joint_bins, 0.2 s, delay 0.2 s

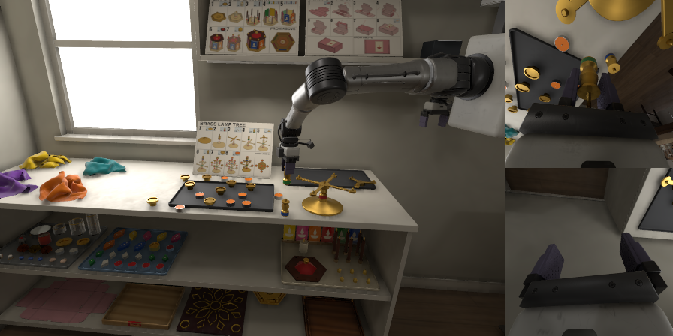R joints 75 40 -82 116 79 -94 75, 453 -149 306, 0 0 -100, 1 100 0, 94. L joints 73 91 -108 97 86 -56 98, 327 609 165, 0 0 -100, -100 -3 0, 31. Torso joints 580. Base. Camera -707 966 570, 92 -19 -35, -19 -98 1

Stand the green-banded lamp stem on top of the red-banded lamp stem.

128 128 128 128 128 128 128 255 125 131 132 160 112 121 195 54 128 128 128 128
